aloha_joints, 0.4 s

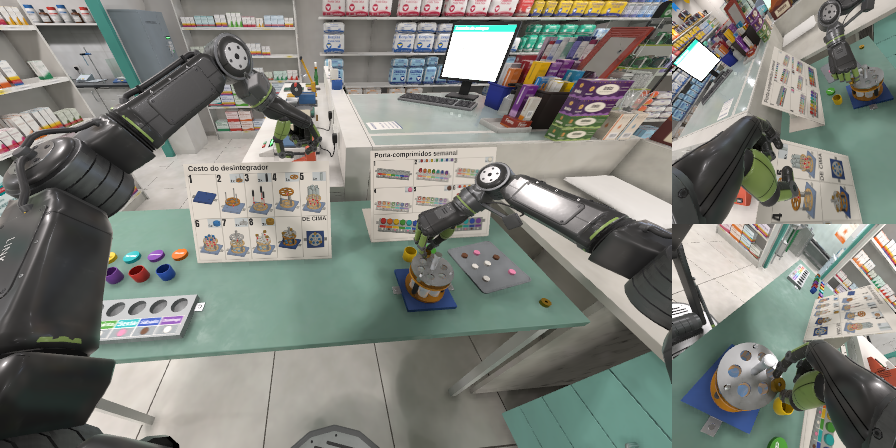R joints 89 32 -94 61 128 -78 -82, 550 -147 114, 1 0 -100, -26 97 0, 1, tips 3 36 124, 27 58 125, 7 45 70, -10 42 62, -21 41 56. L joints 105 38 -80 64 106 -77 -21, 604 201 321, 0 -1 -100, -64 77 0, 16, tips 17 -25 107, 17 -69 108, 7 -44 74, -10 -41 66, -21 -39 60. Torso joints 459. Base. Camera 108 16 557, 74 14 -66, 19 -98 0
[1.825, 0.660, -1.392, 1.112, 1.851, -1.353, -0.372, 0.17, 0.017, -0.025, 0.107, 0.017, -0.069, 0.108, 0.007, -0.044, 0.074, -0.010, -0.041, 0.066, -0.021, -0.039, 0.060, 1.559, 0.550, -1.645, 1.056, 2.238, -1.358, -1.425, 0.01, 0.003, 0.036, 0.124, 0.027, 0.058, 0.125, 0.007, 0.045, 0.070, -0.010, 0.042, 0.062, -0.021, 0.041, 0.056, 0.459, 0.000, 0.000, 0.000]

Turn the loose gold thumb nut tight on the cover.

[1.825, 0.660, -1.392, 1.111, 1.851, -1.353, -0.372, 0.17, 0.016, -0.025, 0.107, 0.017, -0.068, 0.108, 0.007, -0.044, 0.073, -0.010, -0.040, 0.066, -0.021, -0.039, 0.060, 1.559, 0.550, -1.645, 1.056, 2.238, -1.358, -1.426, 0.00, 0.014, 0.041, 0.121, 0.020, 0.053, 0.122, 0.007, 0.045, 0.069, -0.010, 0.042, 0.062, -0.021, 0.041, 0.056, 0.459, 0.000, 0.000, 0.000]
